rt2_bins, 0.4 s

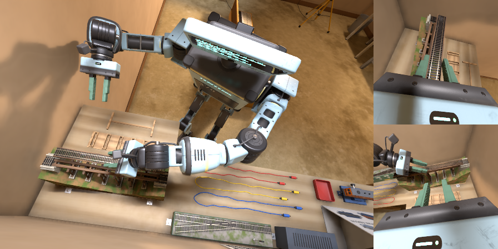R 557 -293 315, 72 39 -58, 47 -88 -1, 30. L 684 -158 198, 33 -73 -60, -91 -42 1, 33. Base. Camera 748 87 837, -47 -14 -87, -52 84 15

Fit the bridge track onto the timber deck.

0 128 128 128 128 128 128 184 130 124 129 128 128 128 201 128 128 128
